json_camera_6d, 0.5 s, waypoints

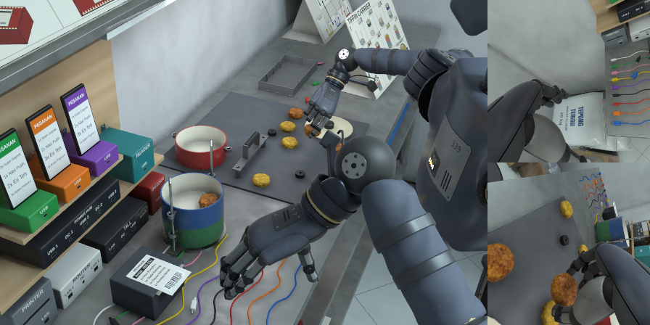R 203 -98 1732, -43 69 58, -22 54 -81, 29, tips 15 16 125, 15 77 125, 6 44 69, -9 41 61, -21 40 55. L 38 160 831, -2 83 56, 100 -3 8, 96, tips 15 12 123, 21 -106 124, 4 -106 125, -13 -107 122, -28 -104 102. Base. Camera 973, 2 -83 -56
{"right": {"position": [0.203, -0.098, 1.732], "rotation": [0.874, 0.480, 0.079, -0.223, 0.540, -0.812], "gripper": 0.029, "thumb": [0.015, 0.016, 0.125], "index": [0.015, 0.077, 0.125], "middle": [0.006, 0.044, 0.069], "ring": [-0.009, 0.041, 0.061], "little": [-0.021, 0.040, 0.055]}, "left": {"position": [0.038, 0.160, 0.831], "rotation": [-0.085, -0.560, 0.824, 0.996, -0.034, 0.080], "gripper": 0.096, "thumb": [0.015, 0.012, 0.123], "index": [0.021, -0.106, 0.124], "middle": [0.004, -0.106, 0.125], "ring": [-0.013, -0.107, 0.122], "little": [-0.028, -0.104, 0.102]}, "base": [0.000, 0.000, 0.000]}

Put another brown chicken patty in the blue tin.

{"right": {"position": [0.031, -0.159, 1.651], "rotation": [0.805, 0.586, -0.093, -0.446, 0.493, -0.747], "gripper": 0.014, "thumb": [0.015, 0.020, 0.124], "index": [0.015, 0.072, 0.125], "middle": [0.006, 0.044, 0.069], "ring": [-0.010, 0.040, 0.061], "little": [-0.021, 0.040, 0.055]}, "left": {"position": [0.038, 0.161, 0.831], "rotation": [-0.085, -0.560, 0.824, 0.996, -0.034, 0.080], "gripper": 0.096, "thumb": [0.015, 0.012, 0.123], "index": [0.021, -0.106, 0.124], "middle": [0.004, -0.106, 0.125], "ring": [-0.013, -0.107, 0.122], "little": [-0.028, -0.104, 0.102]}, "base": [0.000, 0.000, 0.000]}
